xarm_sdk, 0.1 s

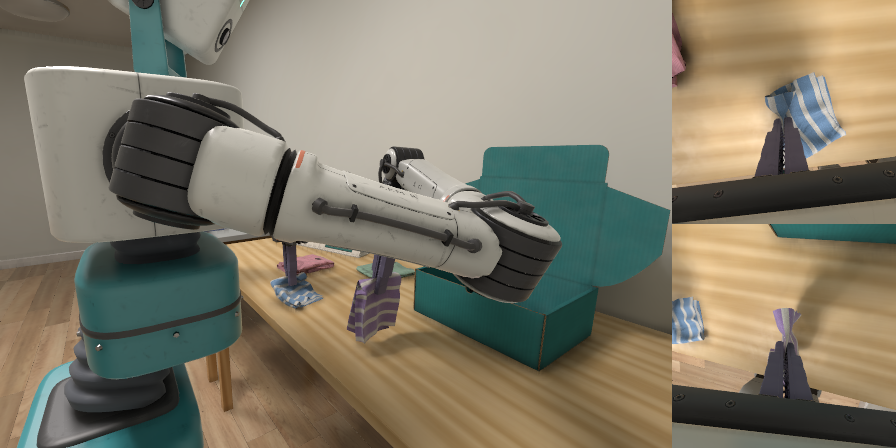R 436 -35 136, 0 24 -97, 3 -97 -24, 3. L 395 314 45, 1 -5 -100, 7 -100 5, 3. Base. Camera 3 -558 405, 52 83 -20, 85 -53 0
right.set_servo_cartesian([435.9, -34.6, 135.7, -166.2, -0.3, 1.4])
right.set_gripper_position(20)
left.set_servo_cartesian([395.2, 313.5, 45.0, 177.2, -0.1, 4.2])
left.set_gripper_position(22)
base.move(0.0, 0.0, 0.0)

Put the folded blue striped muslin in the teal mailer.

right.set_servo_cartesian([436.0, -34.5, 135.6, -166.2, -0.2, 1.4])
right.set_gripper_position(3)
left.set_servo_cartesian([396.7, 306.7, 61.0, 176.5, 0.2, 3.9])
left.set_gripper_position(41)
base.move(-0.1, 0.0, 0.0)
